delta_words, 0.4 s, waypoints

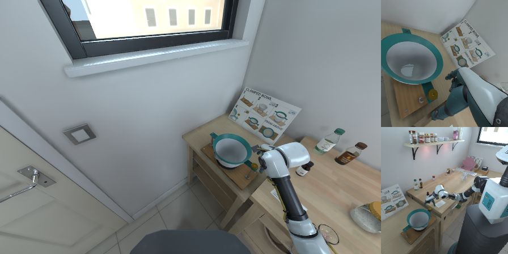R 340 540 357, -2 100 0, 27 0 96, 62, tips 15 -6 125, 15 100 126, 7 43 74, -10 40 66, -21 39 59. Base. Head 0 41. Camera 719, 0 66 75, 100 0 0

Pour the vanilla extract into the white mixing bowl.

R right 56 up 25 away 7 tipaway 1 cw 18 tipleft 4t500499500i500501500m500500500r500500500l500500500 B500500500
